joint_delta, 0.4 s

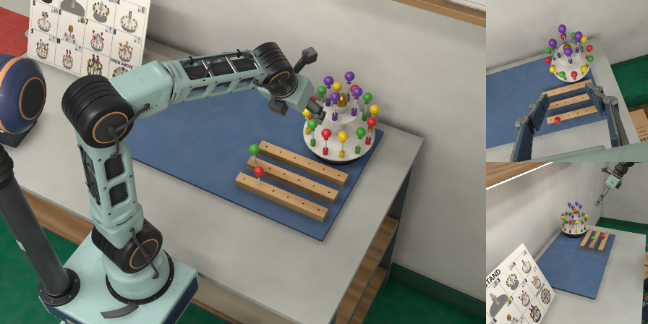R joints 14 -2 -11 114 16 44 -34, 486 -158 293, 46 0 -89, -1 -100 0, 80. Torso joints 305. Base. Camera -441 -613 1421, 51 35 -78, 50 -87 -6

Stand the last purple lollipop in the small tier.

R501462499534490511505500
